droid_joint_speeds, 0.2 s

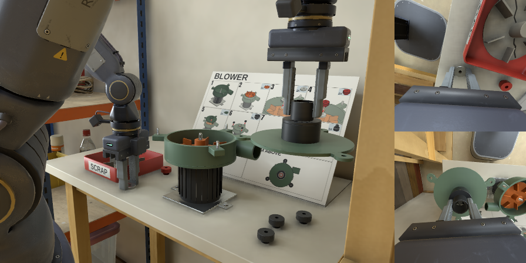R joints 26 18 26 81 -28 83 -9, 469 -339 227, 0 0 -100, -20 98 0, 35. L joints -24 41 1 112 -30 40 -24, 393 49 14, 0 0 -100, 96 27 0, 28. Torso joints 452. Base. Camera -8 -564 304, 70 68 -23, 69 -72 0

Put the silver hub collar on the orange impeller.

[0.00, 0.00, 0.00, 0.00, 0.00, 0.00, 0.00, 0.77, 0.00, 0.01, 0.00, -0.01, 0.00, 0.01, 0.00, 0.78, 0.000, 0.000, 0.000, 0.00]
